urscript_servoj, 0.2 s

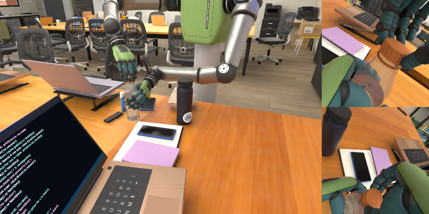R joints 91 26 -107 84 111 -41 -32, 562 3 203, 0 -1 -100, 19 98 -1, 29, tips 15 24 124, 21 68 125, 4 68 125, -12 62 122, -28 64 109. L joints 36 11 -78 86 -33 -86 167, 586 -7 103, 83 -35 -42, -40 -92 -2, 42, tips 15 -13 124, 21 -70 125, 4 -70 125, -12 -75 122, -27 -79 109. Camera 1053 717 489, -61 -65 -45, -72 69 -2
servoj([1.5867, 0.4494, -1.8610, 1.4746, 1.9439, -0.7153, -0.5523]) # right
rq_move(178) # right
set_thumb([0.015, 0.024, 0.124]) # right
set_index([0.021, 0.068, 0.125]) # right
set_middle([0.004, 0.068, 0.125]) # right
set_ring([-0.012, 0.062, 0.122]) # right
set_little([-0.028, 0.064, 0.109]) # right
servoj([0.6313, 0.1986, -1.3536, 1.5058, -0.5813, -1.5047, 2.9118]) # left
rq_move(144) # left
set_thumb([0.015, -0.013, 0.124]) # left
set_index([0.021, -0.070, 0.125]) # left
set_middle([0.004, -0.070, 0.125]) # left
set_ring([-0.012, -0.075, 0.122]) # left
set_little([-0.027, -0.079, 0.109]) # left

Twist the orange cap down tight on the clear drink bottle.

servoj([1.7100, 0.4309, -2.0417, 1.5822, 1.7271, -0.5259, -0.0354]) # right
rq_move(217) # right
set_thumb([0.018, 0.053, 0.114]) # right
set_index([0.020, 0.050, 0.120]) # right
set_middle([0.005, 0.057, 0.122]) # right
servoj([0.6309, 0.1981, -1.3533, 1.5063, -0.5799, -1.5056, 2.9117]) # left
rq_move(153) # left
set_index([0.022, -0.070, 0.125]) # left
set_middle([0.004, -0.065, 0.125]) # left
set_ring([-0.012, -0.076, 0.121]) # left
